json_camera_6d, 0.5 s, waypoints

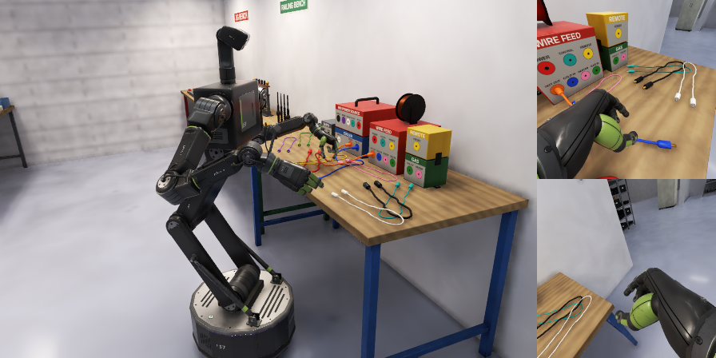R 144 13 1217, 65 38 65, 60 26 -75, 19, tips 15 23 124, 15 71 125, 6 43 74, -10 40 66, -22 39 59. L 292 -111 1885, -9 96 -26, -97 -3 23, 19, tips 15 -23 124, 15 -71 125, 7 -44 74, -10 -41 66, -21 -39 59. Base. Camera 1457, -5 -94 -34
{"right": {"position": [0.144, 0.013, 1.217], "rotation": [0.455, -0.889, 0.060, 0.604, 0.258, -0.754], "gripper": 0.019, "thumb": [0.015, 0.023, 0.124], "index": [0.015, 0.071, 0.125], "middle": [0.006, 0.043, 0.074], "ring": [-0.010, 0.040, 0.066], "little": [-0.022, 0.039, 0.059]}, "left": {"position": [0.292, -0.111, 1.885], "rotation": [-0.213, -0.268, -0.939, -0.973, -0.026, 0.228], "gripper": 0.019, "thumb": [0.015, -0.023, 0.124], "index": [0.015, -0.071, 0.125], "middle": [0.007, -0.044, 0.074], "ring": [-0.010, -0.041, 0.066], "little": [-0.021, -0.039, 0.059]}, "base": [0.000, 0.000, 0.000]}

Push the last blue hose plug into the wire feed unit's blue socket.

{"right": {"position": [0.144, 0.013, 1.216], "rotation": [0.455, -0.889, 0.060, 0.604, 0.258, -0.754], "gripper": 0.020, "thumb": [0.015, 0.023, 0.124], "index": [0.015, 0.071, 0.125], "middle": [0.007, 0.043, 0.074], "ring": [-0.010, 0.040, 0.065], "little": [-0.021, 0.039, 0.059]}, "left": {"position": [0.250, -0.047, 1.855], "rotation": [-0.480, -0.302, -0.824, -0.828, -0.155, 0.539], "gripper": 0.019, "thumb": [0.015, -0.023, 0.124], "index": [0.015, -0.071, 0.125], "middle": [0.007, -0.044, 0.074], "ring": [-0.010, -0.041, 0.065], "little": [-0.021, -0.039, 0.059]}, "base": [0.000, 0.000, -0.001]}
